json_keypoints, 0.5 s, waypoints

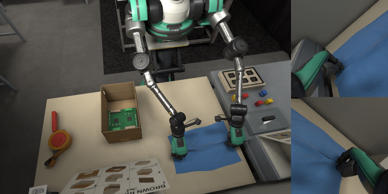R 725 -92 814, 1 0 -100, 100 0 1, 0, tips 17 44 122, 21 59 125, 5 58 125, -12 54 121, -27 56 109. L 725 181 816, 0 1 -100, -100 0 0, 0, tips 14 -63 117, 23 -50 126, 4 -46 125, -13 -47 122, -28 -49 109. Base. Camera 886 -307 1711, -50 9 -86, 17 99 0
{"right": {"points": [723.7, -91.7, 934.5, 714.5, -92.1, 814.4, 734.5, -92.1, 814.5], "thumb": [16.7, 44.0, 121.9], "index": [21.4, 59.0, 124.8], "middle": [4.8, 57.6, 124.5], "ring": [-12.2, 53.8, 121.5], "little": [-27.2, 55.6, 109.5]}, "left": {"points": [724.8, 179.3, 935.8, 714.8, 181.1, 815.8, 734.8, 181.0, 815.8], "thumb": [13.7, -63.2, 117.5], "index": [22.5, -50.1, 125.6], "middle": [3.8, -46.4, 124.6], "ring": [-12.8, -47.2, 121.8], "little": [-27.8, -48.9, 109.1]}, "base": [0.0, 0.0, 0.000]}

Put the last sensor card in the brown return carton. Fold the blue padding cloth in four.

{"right": {"points": [723.9, -91.8, 933.2, 714.6, -92.2, 813.2, 734.6, -92.2, 813.3], "thumb": [20.5, 74.9, 103.8], "index": [19.8, 38.1, 115.7], "middle": [4.5, 47.9, 120.2], "ring": [-12.2, 54.5, 121.5], "little": [-27.3, 55.5, 109.5]}, "left": {"points": [723.7, 179.1, 951.6, 713.6, 181.0, 831.7, 733.6, 180.9, 831.7], "thumb": [15.1, -38.7, 124.7], "index": [22.5, -59.2, 125.0], "middle": [3.4, -58.6, 125.9], "ring": [-12.8, -59.3, 121.7], "little": [-28.1, -62.1, 109.4]}, "base": [0.0, 0.1, 0.000]}
